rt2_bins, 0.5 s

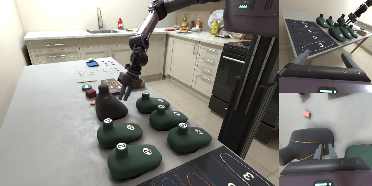R 549 -293 852, 42 -3 -91, -91 5 -42, 20. L 300 322 839, 62 -70 -36, -68 -71 21, 110. Camera 873 353 1247, -49 -75 -45, -84 54 2

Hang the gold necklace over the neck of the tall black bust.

0 115 129 162 128 129 128 190 128 128 128 128 128 128 0
